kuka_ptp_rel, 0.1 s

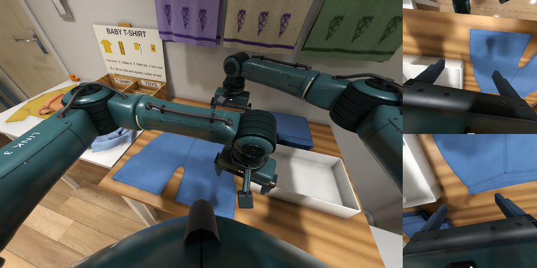R joints 88 18 -90 64 88 -89 64, 571 -103 909, 0 0 -100, 31 95 0, 110. L joints 85 -1 -90 107 76 -89 81, 316 -105 913, 14 -9 -99, 45 89 -2, 110. Torso joints 364. Base. Head 0 45. Camera 111 0 1294, 71 0 -71, 0 -100 0

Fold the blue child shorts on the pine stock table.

R: PTP_REL {A1 -0.04, A2 0.03, A3 -0.02, A4 0.05, A5 -0.03, A6 0.05, A7 0.03}
L: PTP_REL {A1 -0.57, A2 -0.54, A3 0.33, A4 -0.10, A5 1.18, A6 -1.30, A7 2.34}
